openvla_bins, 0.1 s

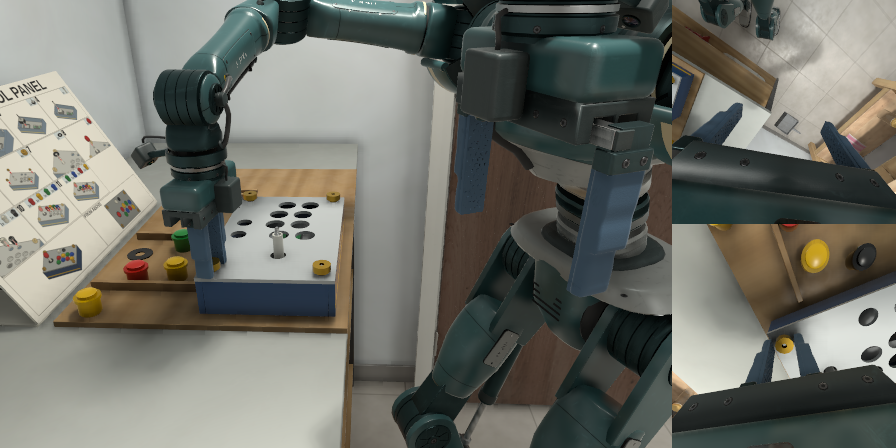R -161 48 662, 2 91 42, 22 -41 88, 29. L 121 3 335, 1 91 42, 32 39 -86, 110. Base. Camera 401, -1 -91 -42

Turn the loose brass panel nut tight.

128 128 128 126 90 109 66 128 128 128 128 128 128 255 128 128 128
